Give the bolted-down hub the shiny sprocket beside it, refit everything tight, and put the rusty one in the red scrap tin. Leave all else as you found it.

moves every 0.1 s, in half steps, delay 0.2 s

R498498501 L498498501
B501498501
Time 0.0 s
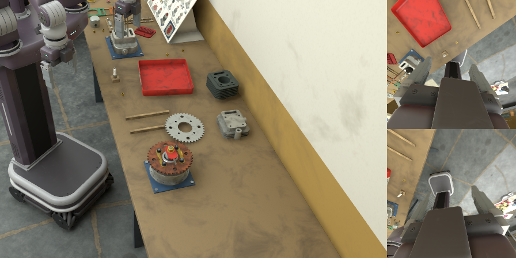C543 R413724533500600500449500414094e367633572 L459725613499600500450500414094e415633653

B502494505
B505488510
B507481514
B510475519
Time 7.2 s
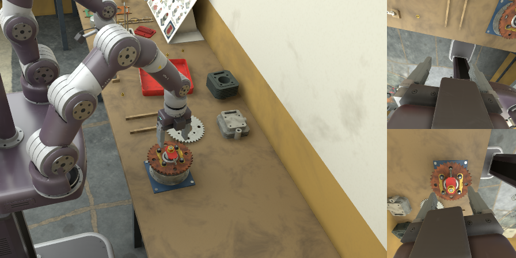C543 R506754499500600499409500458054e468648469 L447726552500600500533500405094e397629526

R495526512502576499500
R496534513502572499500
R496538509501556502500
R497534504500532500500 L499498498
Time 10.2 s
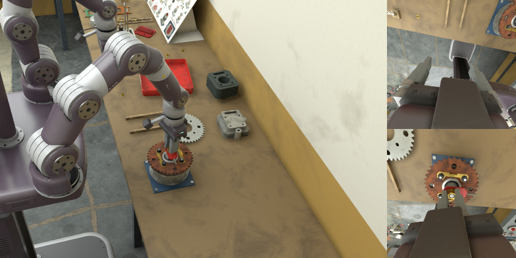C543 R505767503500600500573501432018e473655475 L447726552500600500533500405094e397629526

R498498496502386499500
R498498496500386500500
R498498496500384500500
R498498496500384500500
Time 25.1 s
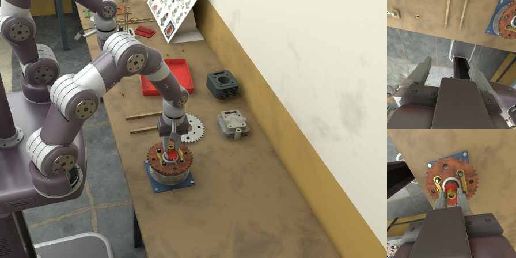C543 R505767502500600501600500502028e472655474 L447726552500600500533500405094e397630526

R499498498500610500500
R499500498501610502500
R499500498501610502500
R499498498498610501500
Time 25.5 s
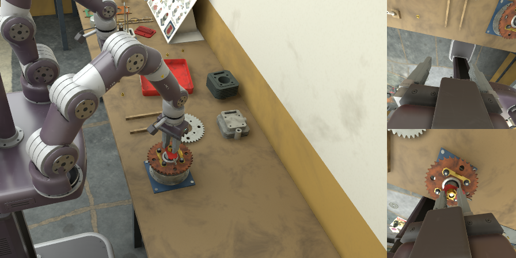C543 R505767502500600501561501421028e472655474 L447726552500600500533500405094e397630526

R497498499498610501500
R497498499500608500500
R499498498500608500500
R499498498500610500500
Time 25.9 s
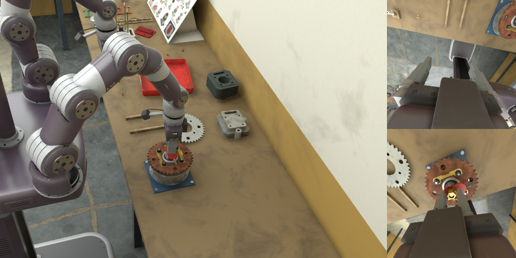C543 R505767502500600501493501400028e472655474 L447726552500600500533500405094e397630526

R499498498500610500500
R497498499500610500500
R497498499500606500500
R499498498500584500500
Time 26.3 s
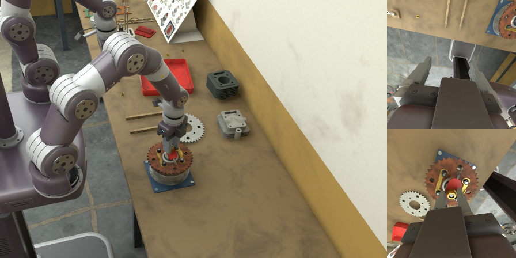C543 R505767502500600501421501439028e472655474 L447726552500600500533500405094e397630526

R499498498500560500500
R499500498500532500500
hold
hold
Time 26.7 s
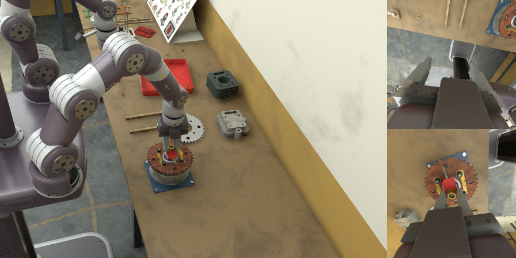C543 R505767502500600501402500482028e472655474 L447726552500600500533500405094e397630526

hold
R497498499500500500472
hold
hold
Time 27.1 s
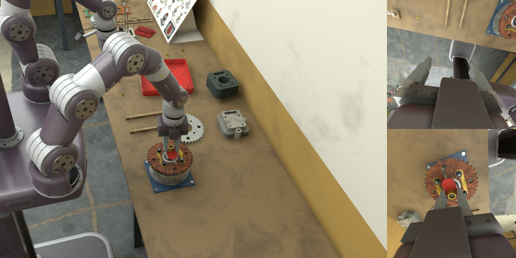C543 R505767502500600501402500483019e472655474 L447726552500600500533500405094e397630526

hold
R499498498502486499500
R499498498502462499500e504494503 Le500502500
R497496499500436500500
R497496499500410500500
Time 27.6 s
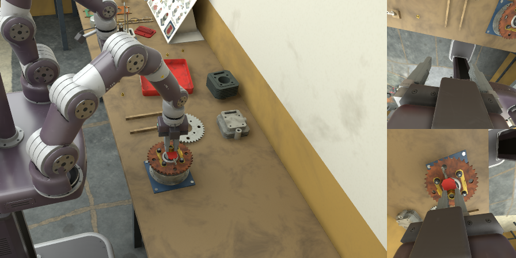C543 R505767502500600501405500470018e472655474 L447726552500600500533500405094e396630526

R497496499502396499500
R497496499502392499500
R497496499502392499500
R497496499502392499500
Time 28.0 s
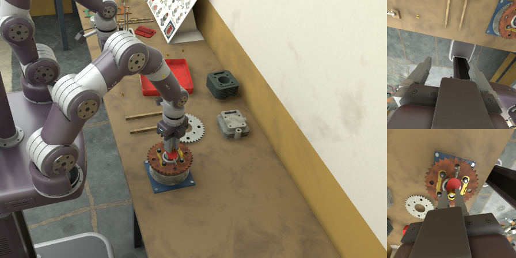C543 R505767502500600501442501419018e472655474 L447726552500600500532500405094e396630526

R496494497502390499500
R496494497502390499500
R496494497502392499500
R496494497502390499500
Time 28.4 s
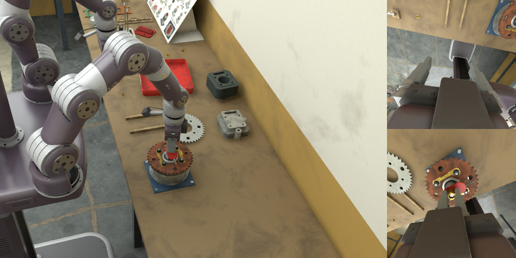C543 R505767502499600501521501402018e472655474 L447726552500600500533500405094e396630526

R498494496502390499500
R498494496500392500500
R498494496500392500500
R498492496502390499500
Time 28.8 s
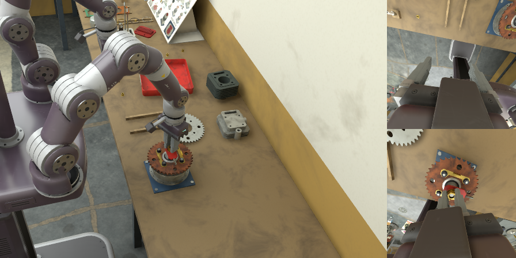C543 R505767503499600501586501450018e472655474 L447726552500600500533500405094e396630526

R498492496502390499500
R498492496502392499500
R498492496500392500500
R498492496499392498500
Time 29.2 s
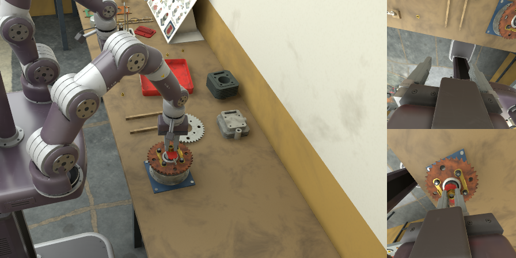C543 R505766503499600501592500539018e472655474 L447726552500600500533500405094e396630526

R498492496501404497500
R498492496502426499500
R498496496500454500500
hold
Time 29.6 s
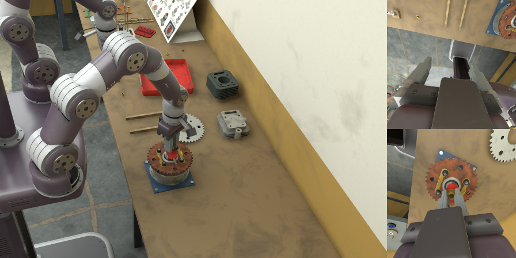C543 R505766502500600501549499587018e471654474 L447726552500600500532500405094e396630526

R499500498500496500500
hold
hold
R499480498
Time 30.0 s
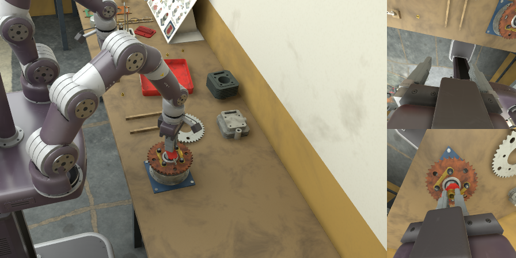C543 R505766502500600501536499593018e472655474 L447726552500600500532500405094e396630526

R501462493500502500500
R512462467500514500500
R526474435498526501500
R540486415500536500500
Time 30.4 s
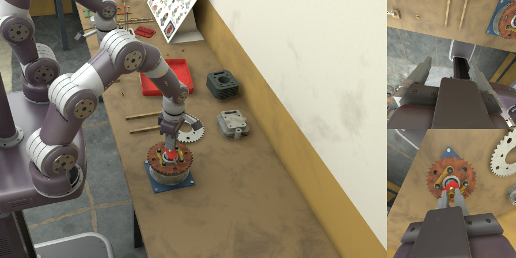C543 R506761501500600501538499592018e470651470 L447726552500600500532500405094e396630526

R545496403500542500500
R547502398498544501500
R546512400497546499500
R539540417497550499500
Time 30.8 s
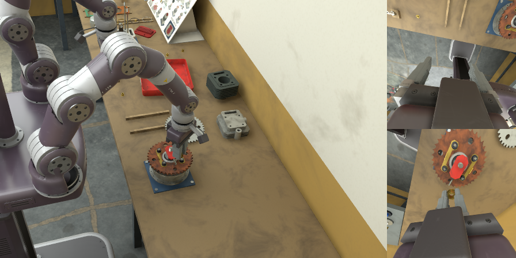C543 R515758482500600502562499578018e475649459 L447726552500600500533500405094e396630526

R529570438497554499500
R514594466499552498500
R503606487499546498500
R499606498499542498500
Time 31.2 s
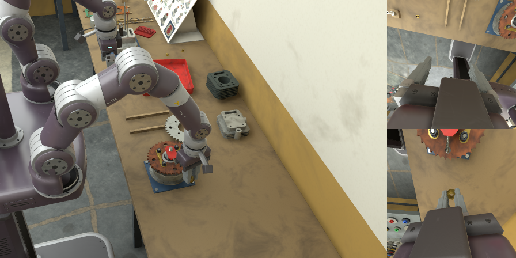C543 R523770466499600501587500549018e485658454 L447726552500600500533500405094e396630526

R498598501499540498500
R496574500499528498500
R497546499501516497500
R498528501
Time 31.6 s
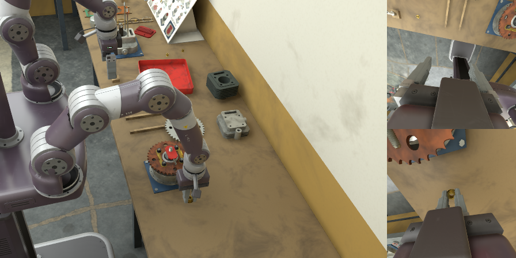C543 R523793466499600500598500519018e494673457 L447726552500600500532500405094e396630526

R498520501
R497510499500500500500
R497502499500500500510
hold
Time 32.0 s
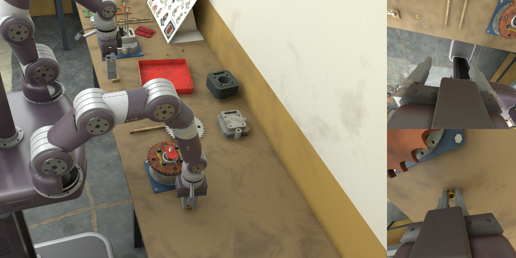C543 R523798466500600501599500516018e495677457 L447726552500600500533500405094e396630526

hold
hold
R500498500
hold
hold
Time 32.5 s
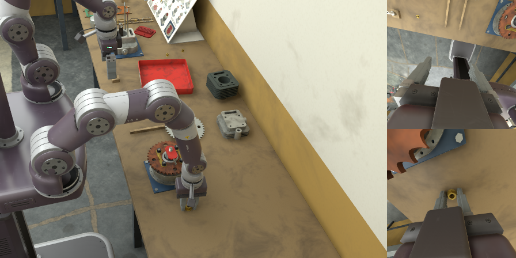C543 R523798466500600501599500516028e495677457 L447726552500600500533500405094e396630526

hold
R497474499
R497444499
R497416499
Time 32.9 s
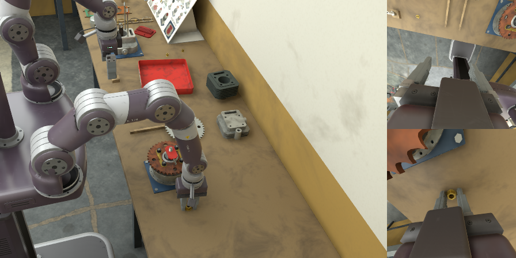C543 R523796466500600501599500516028e494676457 L447726552500600500533500405094e396630526

R497398499
R499388498
R497388504498500501518
R485406528499496503500
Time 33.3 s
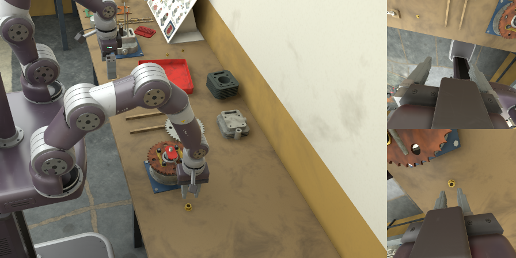C543 R523772466501600501599499516029e486660455 L447726552500600500533500405094e396630526

R472430555501492502500
R461460578500490500500
R452486596500488500500
R449496602501486502500
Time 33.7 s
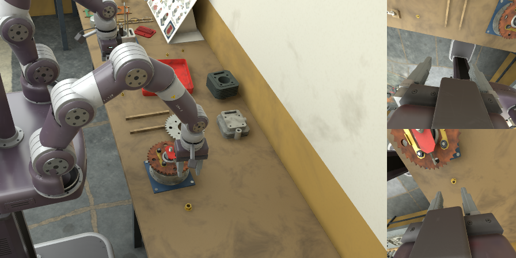C543 R518760476501600500598499521046e475650458 L447726552500600500533500405094e396630526

R451500597501488502500
R461514578501490502500
R472528555501492502500
R485536528
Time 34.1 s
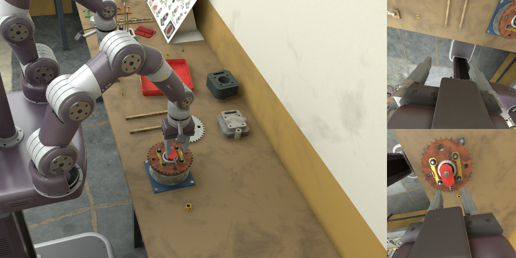C543 R507762498500600500595500531046e471651469 L447726552500600500532500405094e396630526

R493538508
R498530501
R499520498502500499500
hold
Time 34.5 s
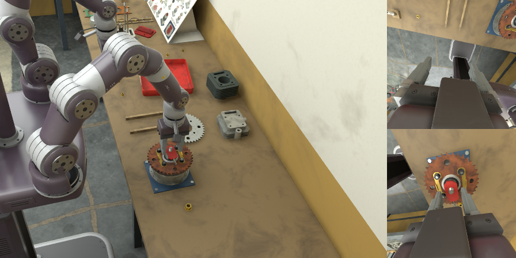C543 R506769501500600500595500532046e473656474 L447726552500600500533500405094e396630526

R496502497500500500460
R497498499500500500460
R499498498500500500460
hold
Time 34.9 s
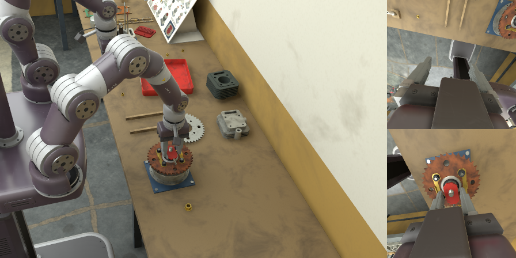C543 R506770500500600500595500532031e473657474 L447726552500600500533500405094e396630526

hold
hold
R497484499
R497470499
R499462498
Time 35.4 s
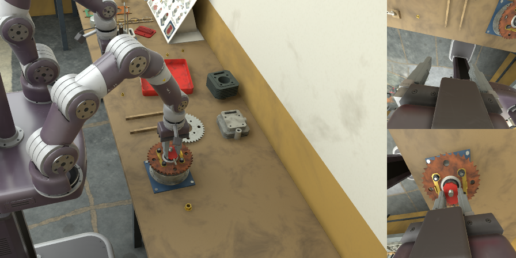C543 R506769500500600500595500532031e473656474 L447726552500600500533500405094e396630526

R501460493
R501466462
R505474426
R508486402
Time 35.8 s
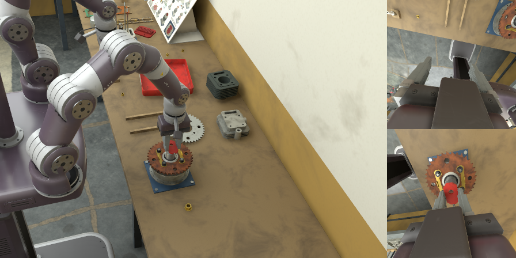C543 R506760495500600501595500532031e470651469 L447726552500600500532500405094e396630526

R510494387500500500500
R509500381e511480443 Le500502500
R508506384
R506530398
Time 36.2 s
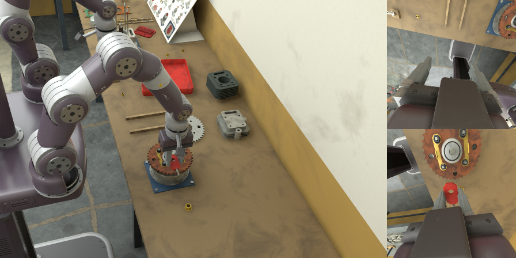C543 R509759474500600502595500532031e471646456 L447726552500600500533500405094e396630526

R505560417
R503588449
R501606479
R500612496
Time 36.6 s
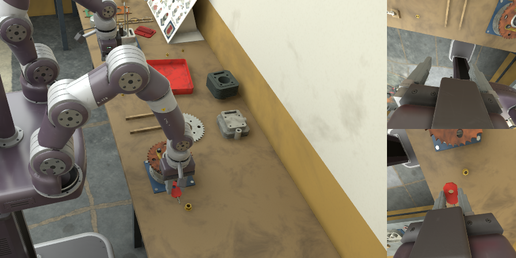C543 R510775456499600501595500532031e480652449 L447726552500600500533500405094e396630526

R498606501
R498580501
R497552499
R496532500
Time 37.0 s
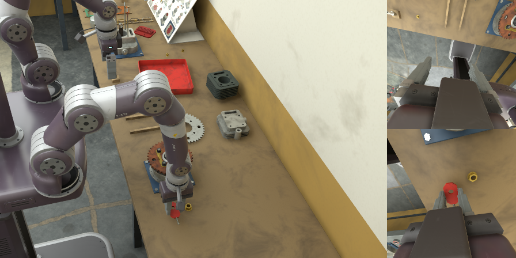C543 R511795456500600500595500532031e492669452 L447726552500600500532500405094e396630526

R498520501
R498510501
R497502499500500500510
hold
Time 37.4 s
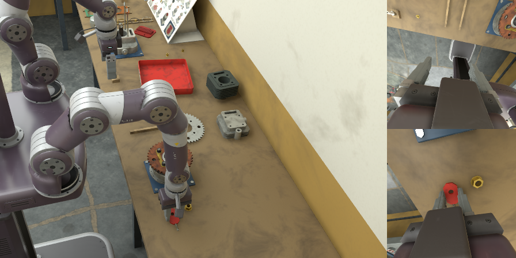C543 R510799456500600500595500531031e494674452 L447726552500600500532500405094e396630526

hold
hold
hold
hold
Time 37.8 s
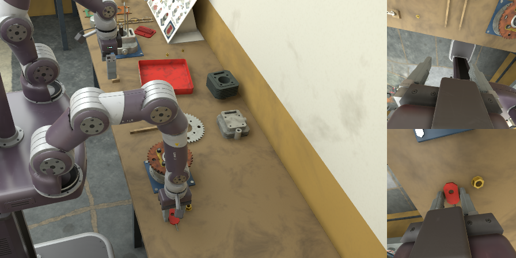C543 R510799456500600500595500532041e494674452 L447726552500600500533500405094e396630526

hold
R500468500
R500436500
R497406499
R497384499
R498376501
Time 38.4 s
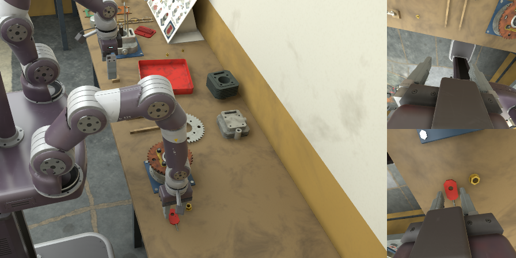C543 R510790456500600500595500531041e488663451 L447726552500600500533500405094e396630526

R496380511500500500507
R492410547
R491446588
R488476614
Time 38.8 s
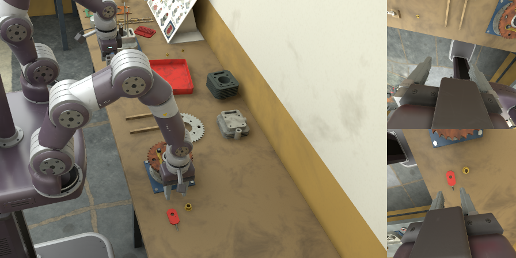C543 R510763460501600501595499531048e473647450 L447726552500600500533500405094e396630526

R486492624
R487498625
R487500621
R487512598
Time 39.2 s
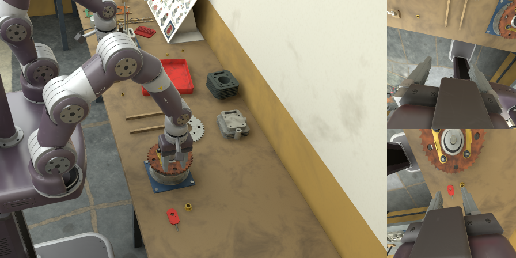C543 R508760482501600500595499531048e470648463 L447726552500600500533500405094e396630526

R490526573
R495538538
R497544513
R498538501
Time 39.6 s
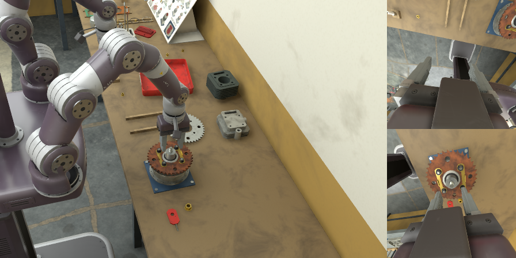C543 R505765502500600500595500531048e472654474 L447726552500600500532500405094e396630526

R499528498
R497522499
R497516499
hold
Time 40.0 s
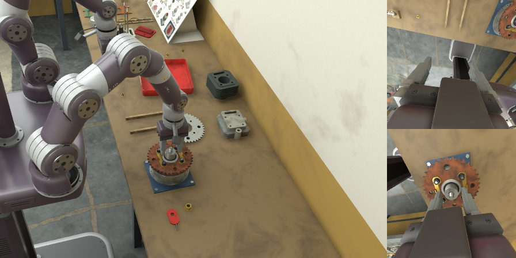C543 R505772502500600501595500531048e474659476 L447726552500600500533500405094e396630526

R499500498500500500460
R499498498500500500460
R499498498500500500467
hold
